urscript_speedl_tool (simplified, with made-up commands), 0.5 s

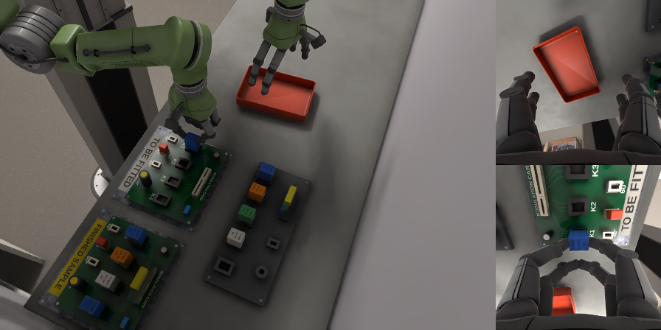R -86 702 490, 0 100 0, -92 0 39, 23, tips 18 -18 146, 18 20 146, -18 5 141, -18 -5 141. L 100 638 630, 0 100 0, -66 0 -75, 126, tips 18 74 147, 18 -74 147, -18 -74 147, -18 74 147. Base. Camera 766, 4 87 50, 100 -4 0

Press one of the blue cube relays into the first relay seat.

right: speedl(in_tool([0.000, 0.001, -0.007, 0.00, 0.00, 0.00]), a=5)
right: rq_move(197)
right: set_thumb([0.000, -0.057, 0.023])
right: set_index([0.000, 0.077, 0.035])
right: set_middle([0.000, 0.051, 0.027])
right: set_ring([0.000, -0.051, 0.026])
left: speedl(in_tool([-0.001, 0.000, 0.000, 0.00, 0.00, 0.00]), a=5)
left: rq_move(0)
left: set_thumb([0.000, 0.000, 0.000])
left: set_index([0.000, 0.000, 0.000])
left: set_middle([0.000, 0.000, 0.000])
left: set_ring([0.000, 0.000, 0.000])
set_base([0.000, 0.000, 0.000])
